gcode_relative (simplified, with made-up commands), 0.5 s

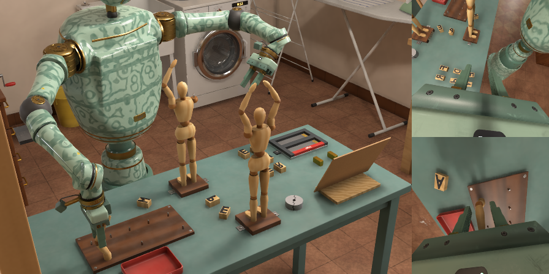R 538 -503 92, 1 0 -100, -95 31 -1, 42. L 456 281 276, -15 -69 -71, -97 25 -3, 41. Base. Camera 1588 -1140 1049, -61 63 -48, 74 67 -4

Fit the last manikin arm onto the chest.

T1 G91 G1 X0.2 Y0.1 Z-0.8 A0.0 B0.0 C0.0 S6.1
